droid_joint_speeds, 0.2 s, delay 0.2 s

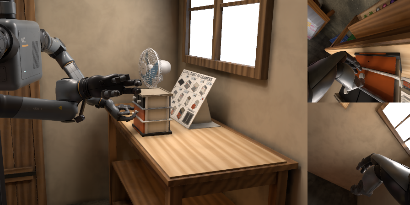R joints -1 73 -33 128 -52 -72 21, 518 -357 1098, 52 -84 12, 83 53 15, 50, tips 17 14 124, 27 80 125, 6 80 125, -13 40 67. L joints -5 84 -48 109 -73 -28 20, 491 351 861, 95 32 0, -23 71 67, 24, tips 16 -26 124, 25 -67 125, 6 -67 124, -13 -40 67. Torso joints 675. Base. Camera 590 -1274 1262, 1 98 -21, 100 0 1

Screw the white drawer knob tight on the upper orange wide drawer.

[0.00, 0.00, 0.00, 0.01, 0.00, -0.01, 0.00, 0.48, 0.000, 0.000, 0.000, 0.000, 0.000, 0.000, 0.000, 0.000, 0.000, 0.000, 0.000, 0.000, 0.18, -0.28, -0.23, -0.51, -1.03, -1.07, 2.24, 0.75, 0.000, 0.000, 0.000, 0.000, 0.000, 0.000, 0.000, 0.000, 0.000, 0.000, 0.000, 0.000, 0.000, 0.000, 0.000, 0.00]
